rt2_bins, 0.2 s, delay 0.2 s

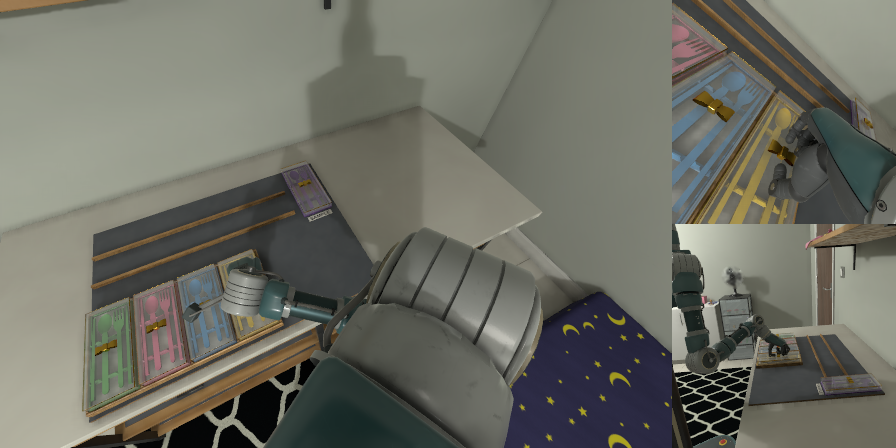R 431 -155 40, 0 1 -100, 88 -47 0, 19, tips 17 23 107, 17 69 107, 7 44 69, -10 40 61, -21 39 54. Base. Head -56 55. Camera 92 -62 714, 32 -47 -82, -83 -56 0

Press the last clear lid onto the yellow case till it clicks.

0 124 128 141 128 128 128 214 127 131 127 129 123 126 128 128 125 128 129 126 128 129 126 128 128 128 128 128
